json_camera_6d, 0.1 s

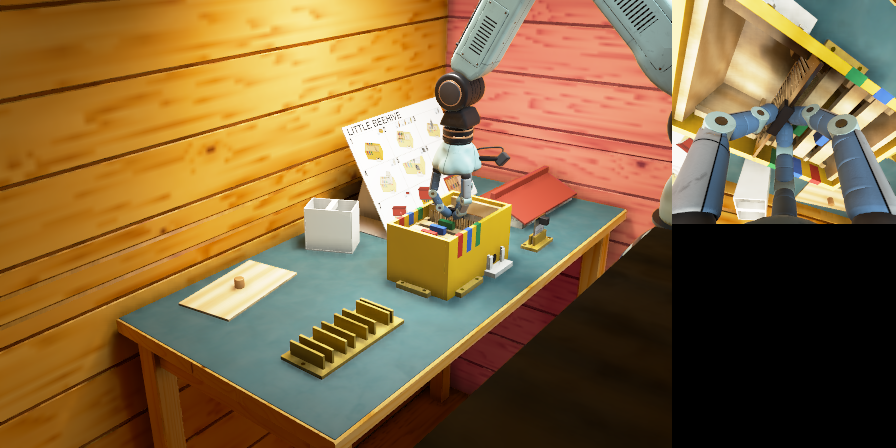R 243 -27 1431, 3 91 40, -65 33 -69, 11, tips 0 -15 146, 9 7 145, -11 7 146. Base. Camera 663, -3 -92 -39
{"arm": {"position": [0.243, -0.027, 1.431], "rotation": [0.763, 0.241, -0.600, -0.646, 0.325, -0.691], "gripper": 0.011, "thumb": [0.000, -0.015, 0.146], "index": [0.009, 0.007, 0.145], "middle": [-0.011, 0.007, 0.146]}, "base": [0.000, 0.000, 0.000]}

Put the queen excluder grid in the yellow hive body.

{"arm": {"position": [0.243, -0.014, 1.437], "rotation": [0.763, 0.244, -0.598, -0.646, 0.325, -0.691], "gripper": 0.000, "thumb": [0.000, -0.003, 0.140], "index": [0.007, -0.001, 0.142], "middle": [-0.009, 0.000, 0.144]}, "base": [0.000, 0.000, 0.000]}
